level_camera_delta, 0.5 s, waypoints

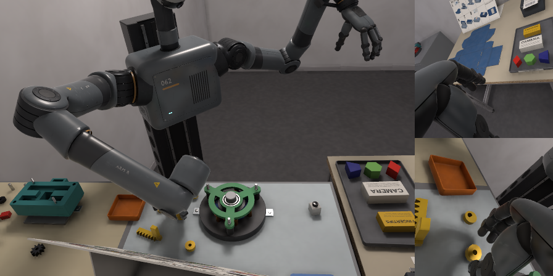R -154 621 537, 1 100 -1, -52 2 85, 39, tips 17 19 123, 26 74 124, 6 74 125, -13 40 67. L 438 382 934, 0 100 0, -52 0 85, 96, tips 17 13 122, 29 -106 123, 6 -107 125, -18 -107 121. Base. Camera 663, -7 58 81, 99 12 0

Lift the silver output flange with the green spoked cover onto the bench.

R547436502500529499502t500499500i500501500m500501500r500500500 L500500500 B500500500
